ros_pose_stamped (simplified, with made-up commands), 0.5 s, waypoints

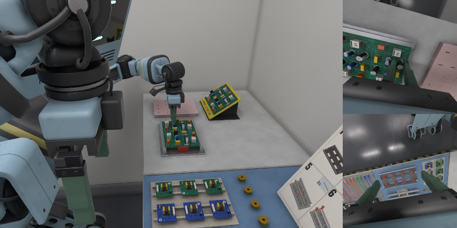R 317 -385 347, 0 0 -100, 0 100 0, 110. L 494 297 53, 1 0 -100, 0 100 0, 22. Base. Camera 392 -643 570, 9 88 -47, 100 -10 1
right_pose: {position: {x: 0.3173, y: -0.3847, z: 0.3470}, orientation: {x: 0.000, y: 1.000, z: 0.000, w: 0.001}}
right_gripper: {position: 0.1100}
left_pose: {position: {x: 0.4943, y: 0.2968, z: 0.0529}, orientation: {x: 0.001, y: 1.000, z: -0.002, w: 0.006}}
left_gripper: {position: 0.0217}
base: {forward: 0.0000, left: 0.0000, turn_left: 0.000}

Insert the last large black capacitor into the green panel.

left_pose: {position: {x: 0.4945, y: 0.2925, z: 0.0984}, orientation: {x: 0.001, y: 1.000, z: -0.002, w: 0.006}}
left_gripper: {position: 0.0597}
base: {forward: -0.0004, left: 0.0002, turn_left: 0.000}
